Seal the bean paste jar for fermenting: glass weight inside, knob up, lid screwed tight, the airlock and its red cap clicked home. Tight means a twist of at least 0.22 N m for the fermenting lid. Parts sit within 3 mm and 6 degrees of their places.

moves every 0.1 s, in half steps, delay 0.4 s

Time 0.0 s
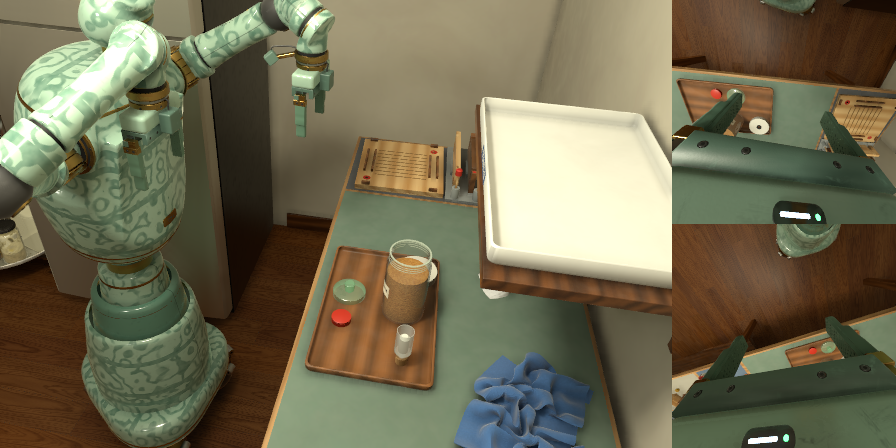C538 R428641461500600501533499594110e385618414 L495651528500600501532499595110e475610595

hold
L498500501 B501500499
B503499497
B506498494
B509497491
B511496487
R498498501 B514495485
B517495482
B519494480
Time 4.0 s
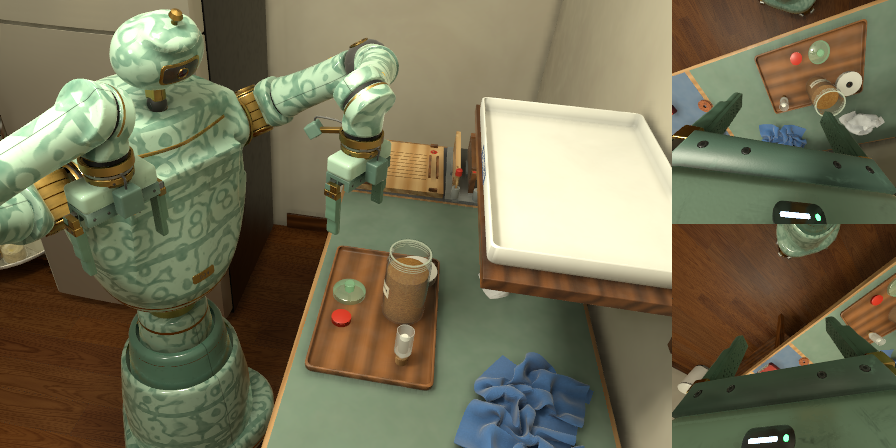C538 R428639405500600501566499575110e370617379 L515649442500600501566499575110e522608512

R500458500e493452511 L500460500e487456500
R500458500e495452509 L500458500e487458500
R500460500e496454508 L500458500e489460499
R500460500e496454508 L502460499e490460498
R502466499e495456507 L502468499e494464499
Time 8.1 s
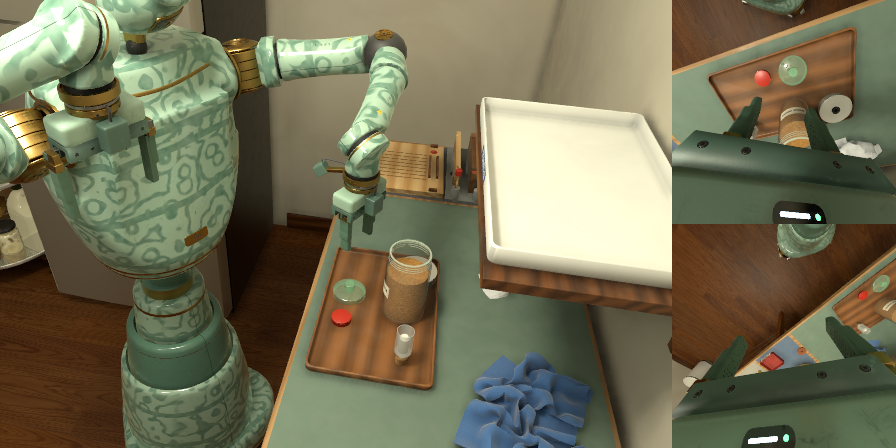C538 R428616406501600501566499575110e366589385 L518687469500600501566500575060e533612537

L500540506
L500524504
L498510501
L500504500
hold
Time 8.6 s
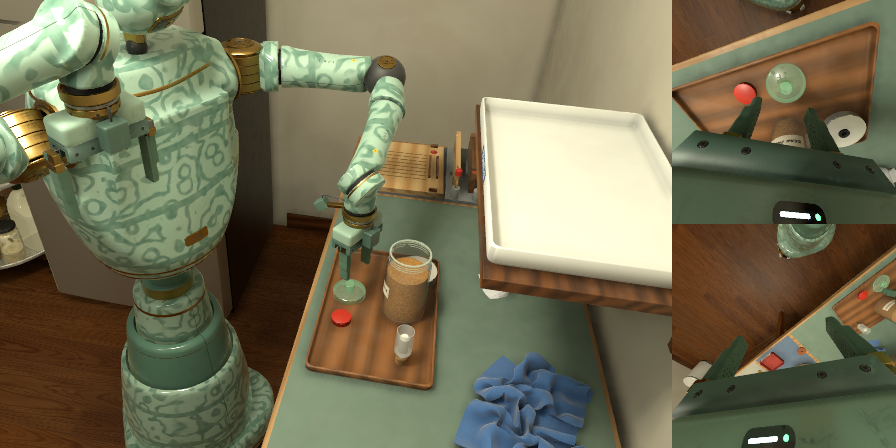C538 R428616406501600501566499575110e366589385 L519710474500600500566500575060e535627539

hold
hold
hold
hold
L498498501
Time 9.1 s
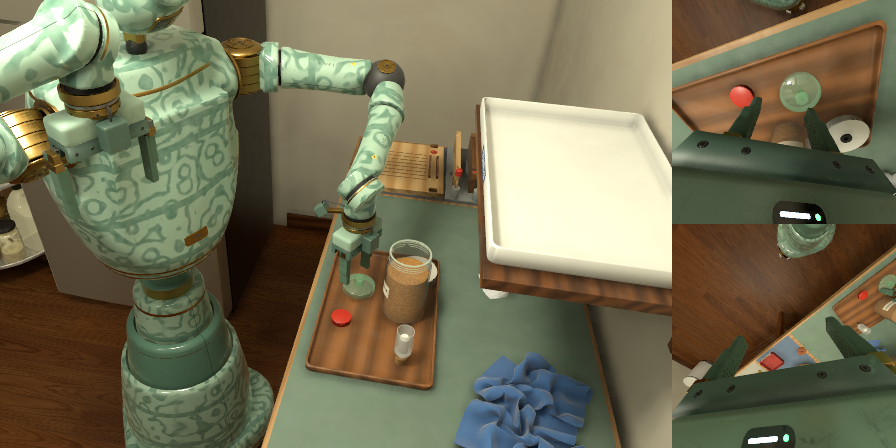C538 R428616406501600501566499575110e366589385 L519712474500600500566500575060e535629539

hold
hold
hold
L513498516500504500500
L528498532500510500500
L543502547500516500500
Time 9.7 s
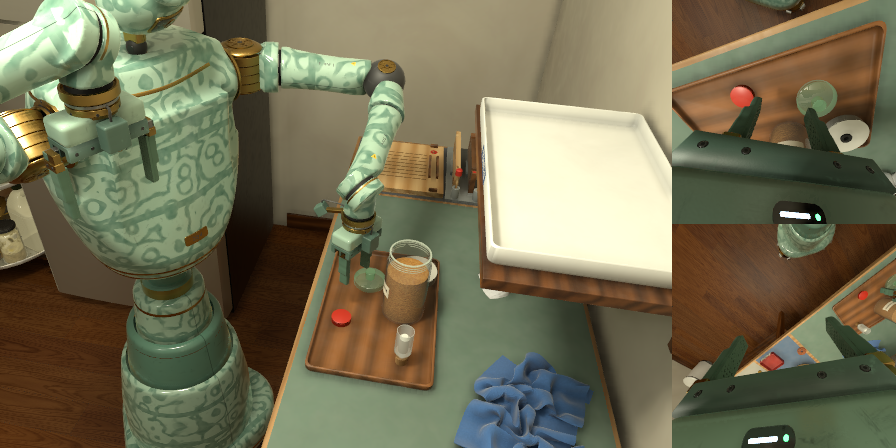C538 R428616406501600501566499575110e366589385 L519712474500600500566500575060e535629539

L548512554500520500500
L535534540502518499500
L516552519502512499500
L505546507500506500500
L501530502
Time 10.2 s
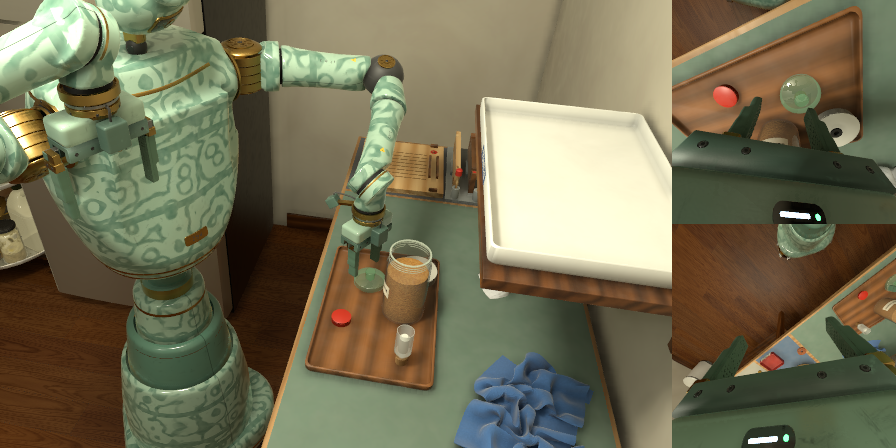C538 R428616406501600501566499575110e366589385 L526712481500600499572501569060e535629546

L500514500
L498506501
hold
hold
hold
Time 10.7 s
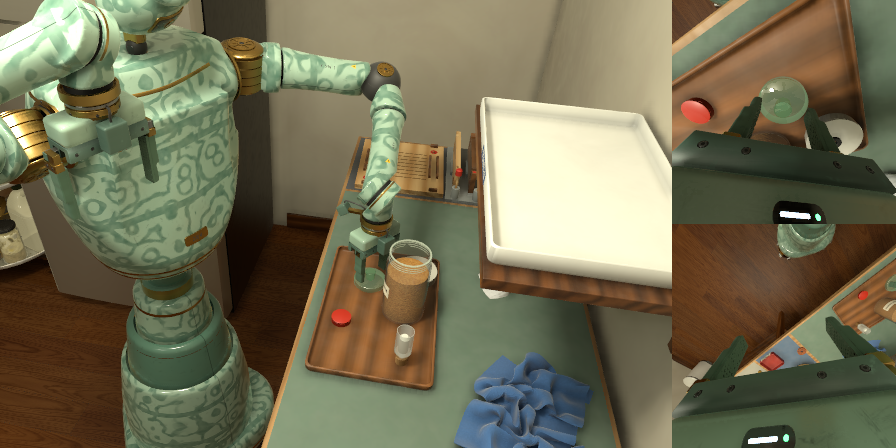C538 R428616406501600501566499575110e366589385 L529723485500600500578500563060e534634550

L500500500500500500460
L500500500500500500460
L500498500500500500461
hold
hold
hold
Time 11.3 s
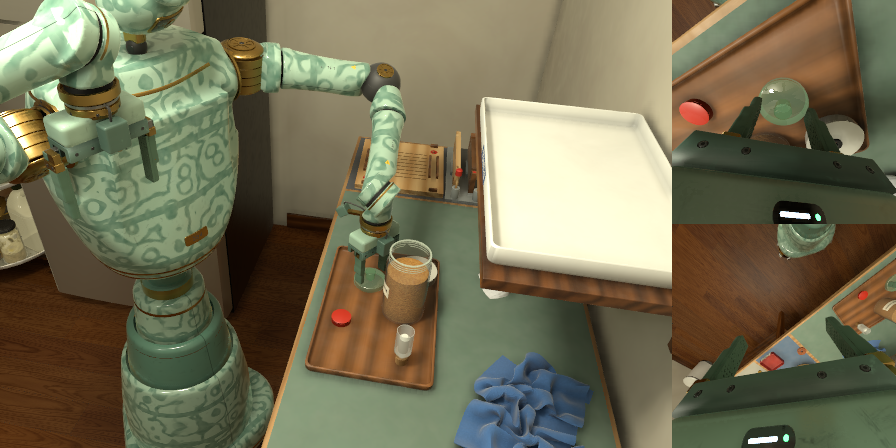C538 R428616406501600501566499575110e366589385 L529723485500600500578500563052e534635550

L498482501
L495462504
L495430509
L494404513
L499392513
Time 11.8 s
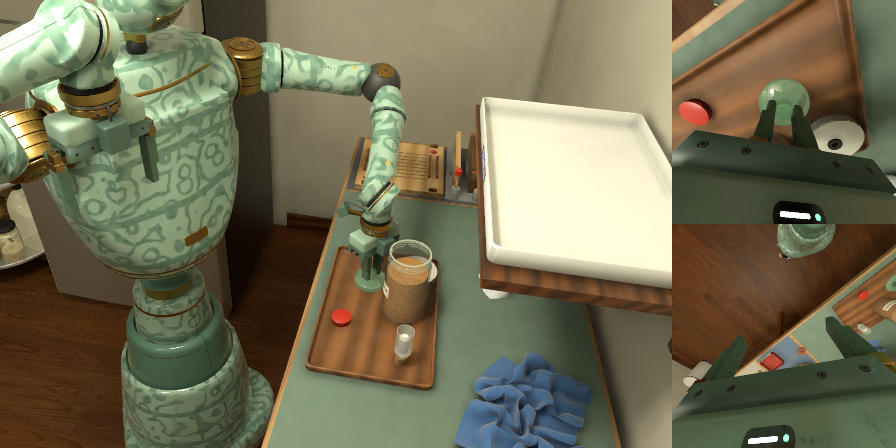C538 R428616406501600501566499575110e366589385 L529723485500600500578500563023e534635549

L504390509
L511388500
L519392488
L530402468
L537416448
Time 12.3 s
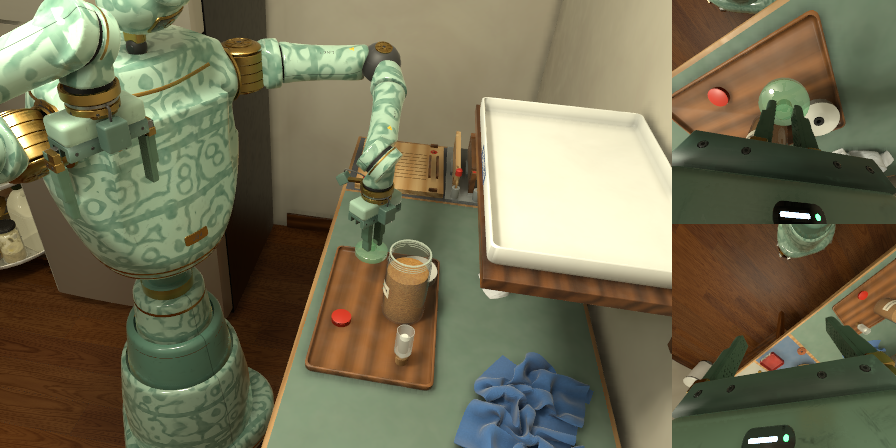C538 R428616406501600501566499575110e366589385 L529701488500600499578501563023e534625556

L544442426
L546468415
L538490422
L527502438
L515506462
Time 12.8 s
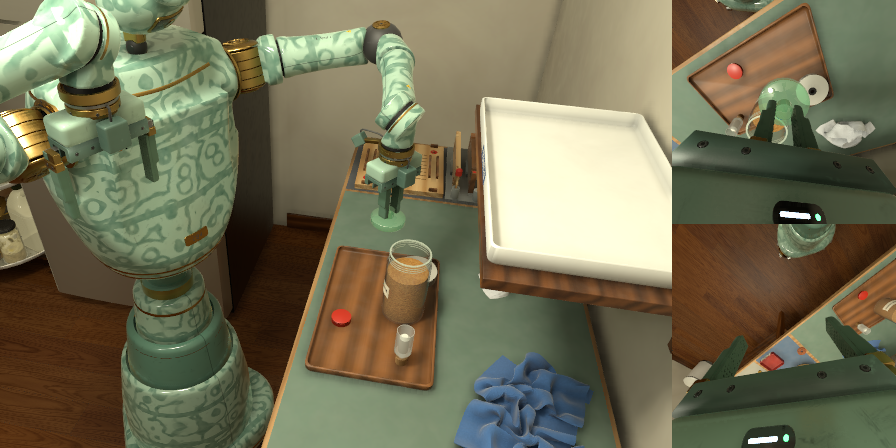C538 R428616406501600501566499575110e366589385 L537676480499600500578500563023e533613553

L506508483
L502506495
L500504500
hold
hold
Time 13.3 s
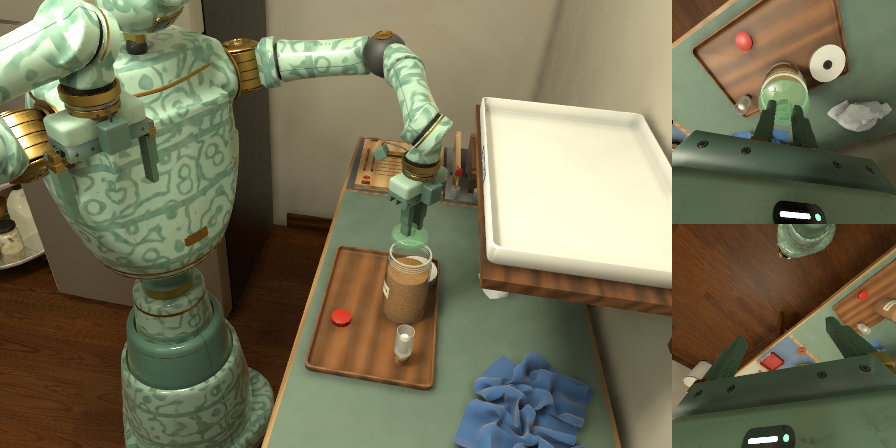C538 R428616405501600501566499575110e366589385 L544675463500600500578500563023e533612535

hold
L504510500
L508524499e500508496
L506536498
L502544499
L500552500
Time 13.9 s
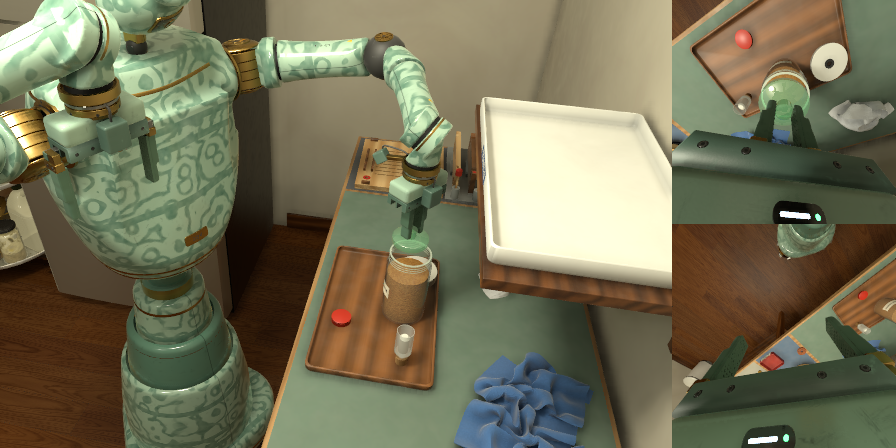C538 R428616406501600501566499575110e366589385 L545676463500600500578500563023e533613534

L500556500
L500546500
L498528501
L498512501
L498504501
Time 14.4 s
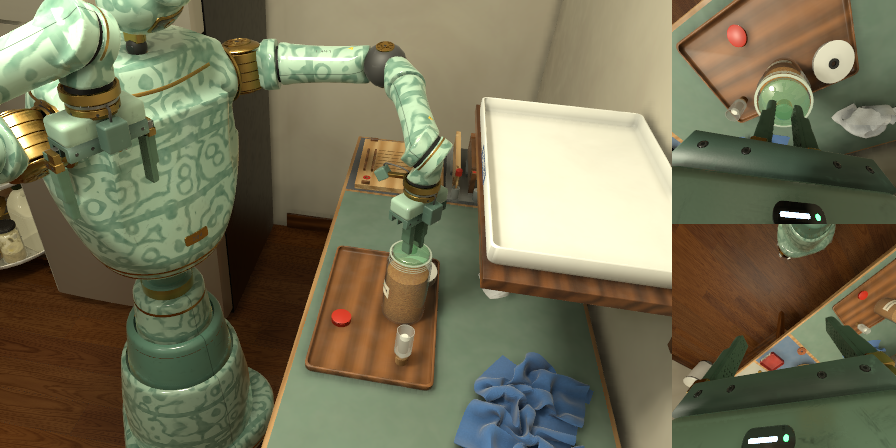C538 R428616406501600501566499575110e366589385 L546687463500600500578500563023e534618533

hold
hold
hold
L500498500500500500515
hold
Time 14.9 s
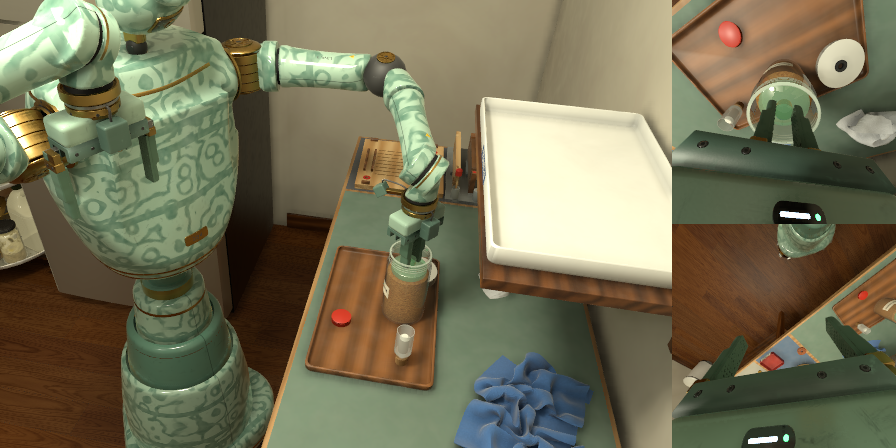C538 R428616406501600501566499575110e366589385 L546694462500600500578500563023e534623532

hold
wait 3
R509512507506498500500 L499486503
R524526516512494497500 L499468503500502500500
R543546526521492494500 L501448502500504500500
R560564536533490491500 L501434508500508500500
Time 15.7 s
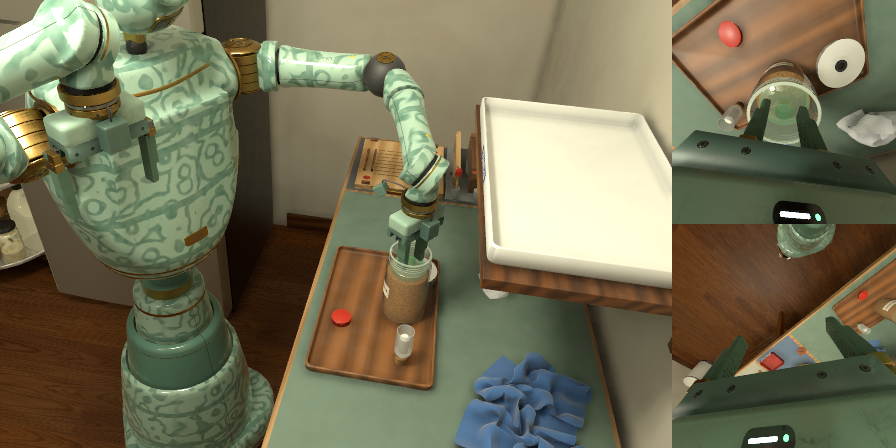C538 R428616406501600501566499575110e366589385 L546694462500600500578500563038e534623532

R567572542541492490500 L509442529500518500500
R568574546545494488500 L522460554502528499540
R568570546547500488500 L530488574502534499540
R565564543547506488500 L534514584500538500540
R561560540546510490500 L532544580500542500532
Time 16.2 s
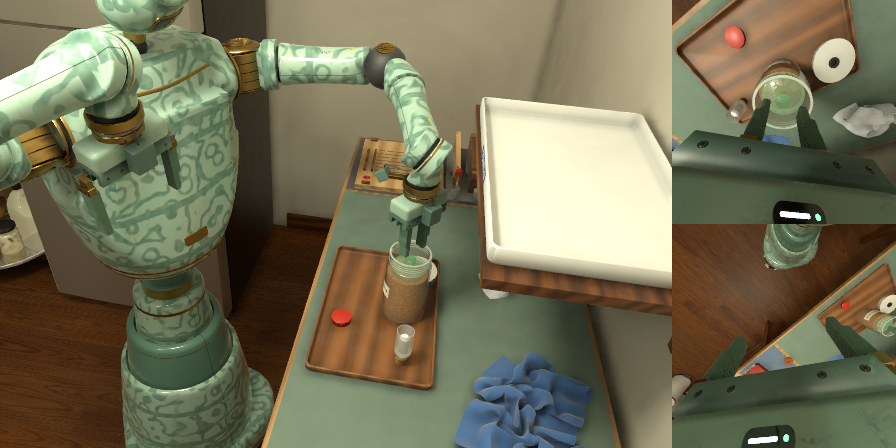C538 R437625411504599516562485577110e372597380 L546684463500600500580500561038e534618534

R558556537545514493500e515566494 L524568566503542501500
R557552533545518495500 L518586551502542499500
R553548530544520497500 L515594537500542500500
R553548530544522497500 L510598524500542500500e498542505
R552546529543524500500 L507594517502540499500
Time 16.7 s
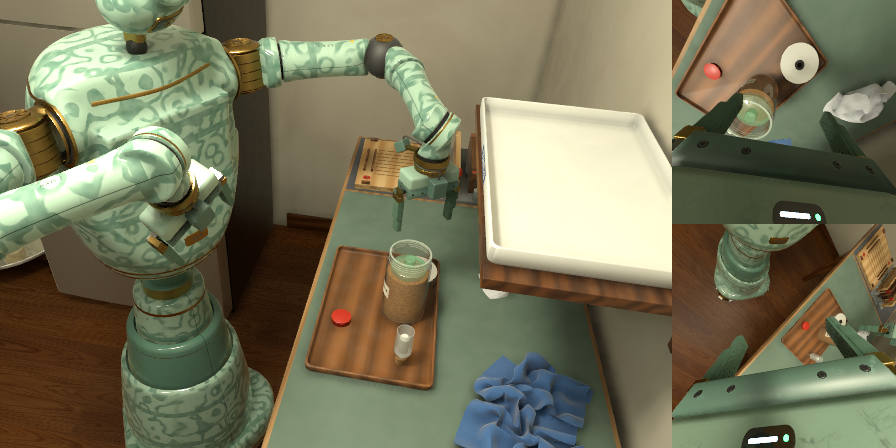C538 R455644422513583554559450563110e381617376 L554684482500600499595500532110e534620551

R549542526540526503500 L503576507499532498500
R548542524538528504500 L500556504499524498500
R548540524538530504500 L498532501499514498500
R548540522537530507500 L500518500500506500500
R547540520537530511500 L500508500
